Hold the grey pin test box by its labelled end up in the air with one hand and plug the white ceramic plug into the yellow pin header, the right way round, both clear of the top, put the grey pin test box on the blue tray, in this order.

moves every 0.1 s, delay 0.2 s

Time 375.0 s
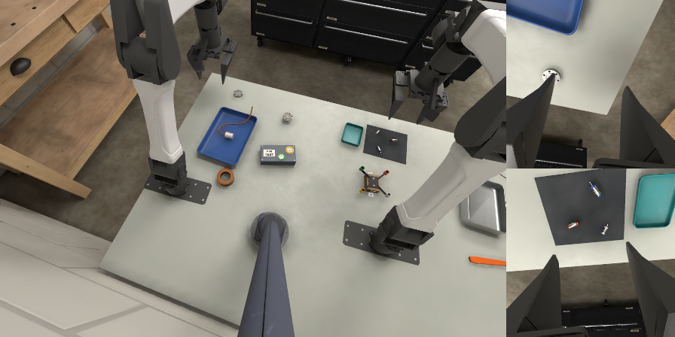C565 R607626346499600499404499527075 L465626386501600499404501527075

hold
L504501496500503500500
L512502489500508500500
L521503479500514500500
L529503471501519500500
L534503467502523500500
L536503466502524499500
L537503466501525499500
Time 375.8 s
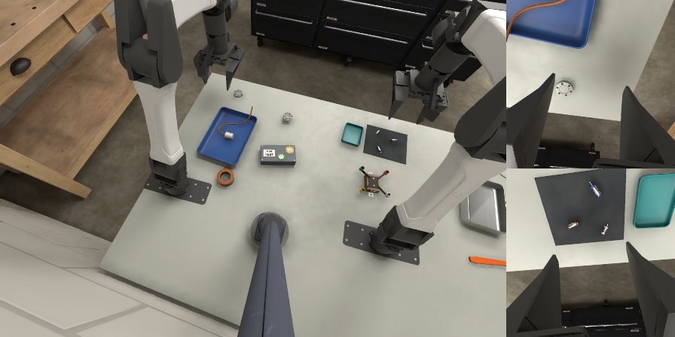C565 R607626346499600499404499527075 L471628380500600498408501539075

L537504465501525500500
L537505465501525500500
L537505464501524500500
L537504465502524500500
L537504466502525499500
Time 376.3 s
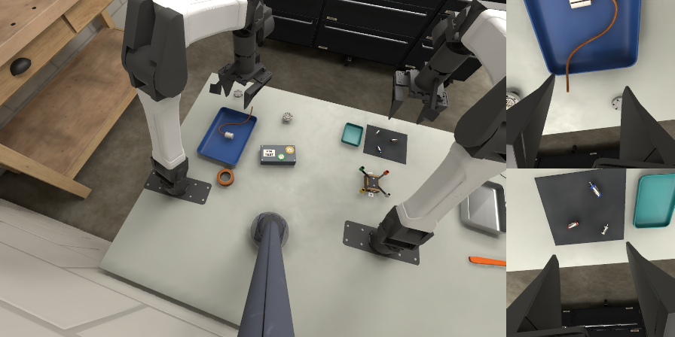C565 R607626346499600499404499527075 L486630367501600498425501566075

L537504466502525499500
L537504466501525500500
L537505465501525500500
L538506466501525501500
L539506467501525500500
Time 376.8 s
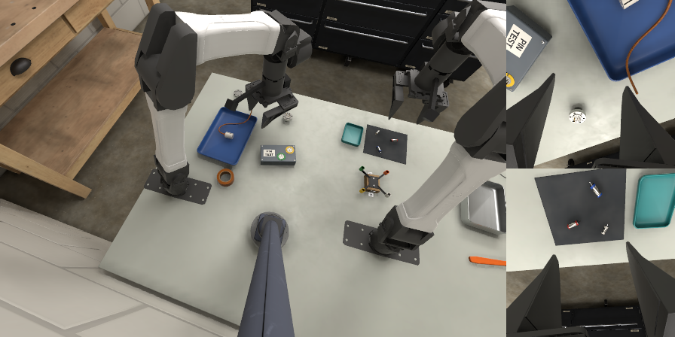C565 R607626346499600499404499527075 L504632351501600499456501590075

L540507467501525500500
L536507471501523500500
L530506476501519500500
L521505484501513500500
hold
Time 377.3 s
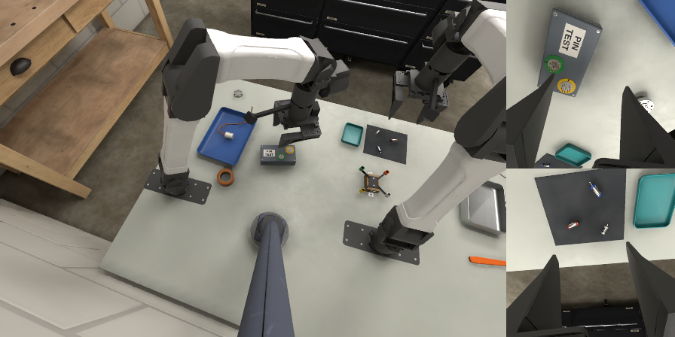C565 R607626346499600499404499527075 L519635336501600499490501600075

L505502496
hold
hold
L503505499
L505511497500502500500
L506518495500503499500
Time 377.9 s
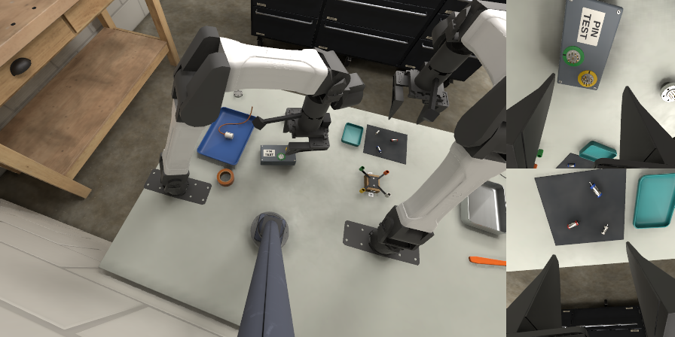C565 R607626346499600499404499527075 L524636332502600499501501600075

L505524494500503499500
L502527494499503500500
L500526495
L499524497
L498523497
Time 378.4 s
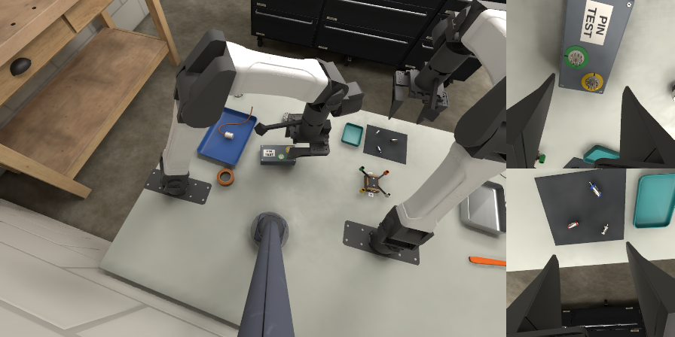C565 R607626346499600499404499527075 L526641330504600500503500600075

L498521497499501502500
L499518497
L499514497
hold
hold
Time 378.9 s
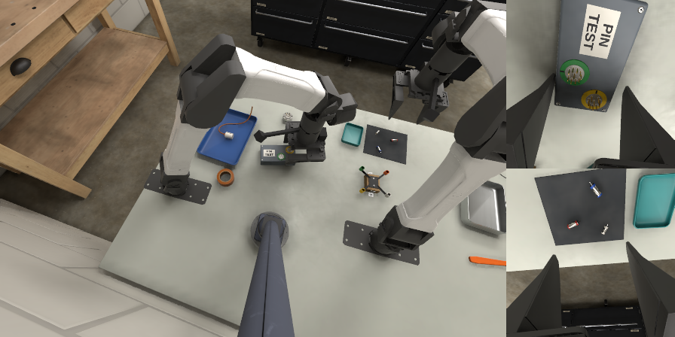C565 R607626346499600499404499527075 L526649330503600499503501600075

L499506498499501501460
L499506498499501501460
L499506497499501501460
L499506498500501501490
L499506498500501501490
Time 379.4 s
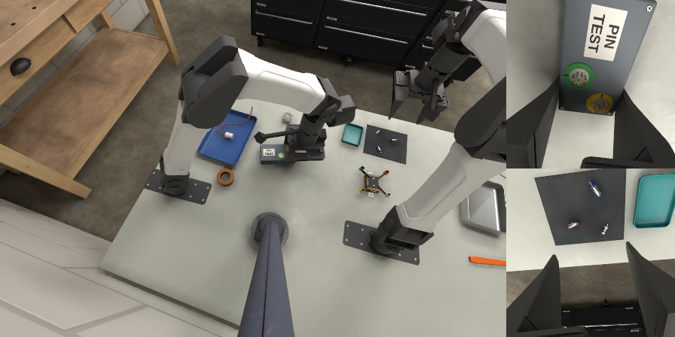C565 R607626346499600499404499527075 L526650330503600499503501600060

L499506498500501501490
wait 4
R492499498502501503479 L499495499
R483497496503501506500 L500484500500500500500
R473495492505502510500 L499469501499496499500
R464493490507502512500 L499457503498491497500
R459491490509502513500 L498454505496485495500
R457490489509502514500 L496458508495480494500
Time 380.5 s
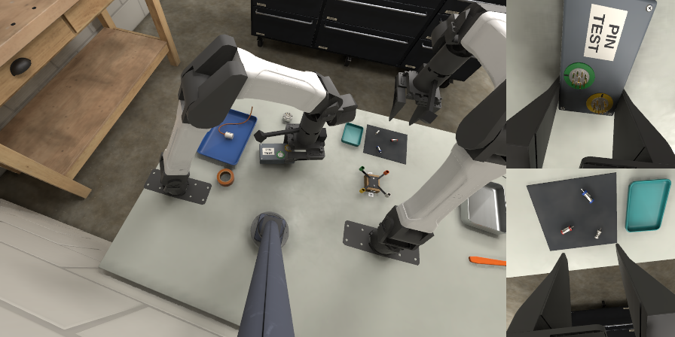C565 R603626344493600500404493528054 L525647330501600498502502600060

R457491489509503515500 L494466509495477494500
R457493488509503515500 L493473507494477494500
R457493488509503515500 L493477506494477495500
R457491487508502515500 L492479505493476495500
R458491487508502515500 L490481504493476496500
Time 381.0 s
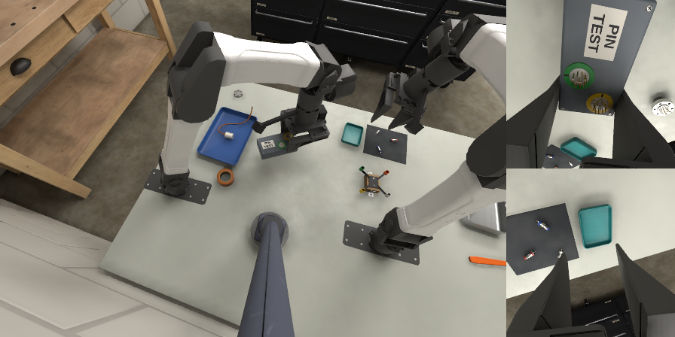C565 R586623340473595513409470530054 L524635333508599493476509597060

R459491487508502514500 L489483503492477496500
R459492487509503514500 L488485503492477496500
R458492487509503515500 L489486503492476496500
R458492487508503515500 L490486503492476495500
R458492487508502515500 L492486503492476495500
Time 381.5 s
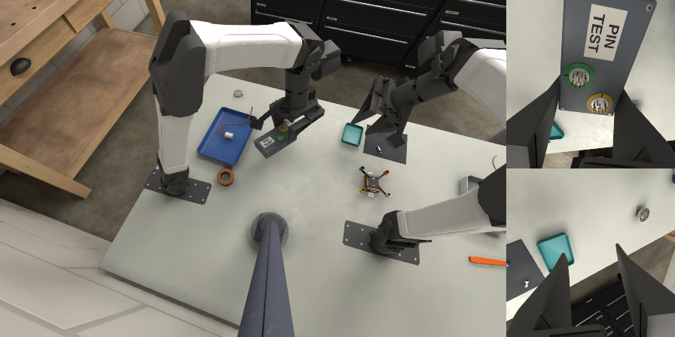C565 R570620335456587523418451528054 L521630335516598488449519584060

R458492486508502515500 L492485504492477495500
R458492486508502515500 L493485504492477495500
R457492485508502515500 L493485503492476494500
R457492486508502515500 L493485503493476494500
R459493487508502515500 L494485503493477494500
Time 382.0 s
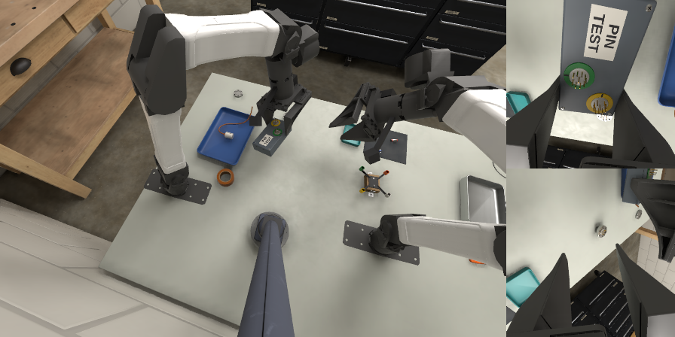C565 R551616330439570536433430524054 L517626338526596485423529557060

R460493487508502515500 L494485504492477494500
R461494488508502514500 L494485504492477494500
R462494488508503514500 L494486504492477494500
R468495489506503512500 L496487503493480494500
R475497491505502509500 L498488502495484494500
